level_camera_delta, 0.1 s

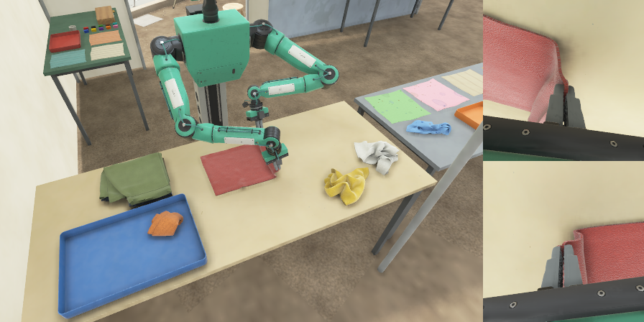R 152 1024 958, 19 98 8, -92 21 -34, 4. L 80 1006 1198, 15 90 -41, 87 7 49, 3. Base. Camera 1870, -1 72 70, 100 2 0

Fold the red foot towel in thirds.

R512508503496500508496 L516510508496485508498 B500500500
